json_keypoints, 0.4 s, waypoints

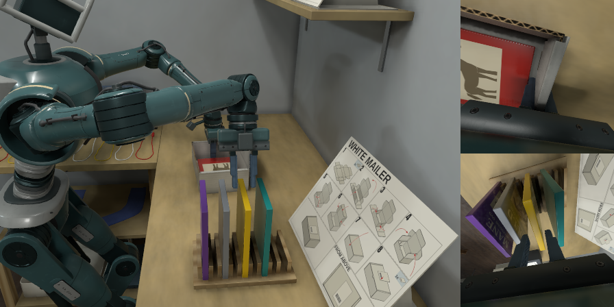R 481 -342 228, -3 -34 -94, 99 -10 1, 30. L 502 219 19, 0 0 -100, 2 100 0, 9. Base. Camera 294 -1061 664, 19 88 -44, 98 -20 2
{"right": {"points": [484.8, -300.9, 341.0, 456.7, -339.0, 228.0, 506.0, -344.1, 228.3]}, "left": {"points": [501.3, 219.7, 139.3, 501.9, 233.8, 19.3, 501.4, 204.8, 19.4]}, "base": [0.0, 0.0, 0.000]}

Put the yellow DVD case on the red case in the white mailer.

{"right": {"points": [483.6, -314.9, 301.5, 455.6, -353.0, 188.5, 504.9, -358.1, 188.9]}, "left": {"points": [501.4, 220.0, 139.3, 501.8, 232.4, 19.3, 501.4, 206.1, 19.4]}}
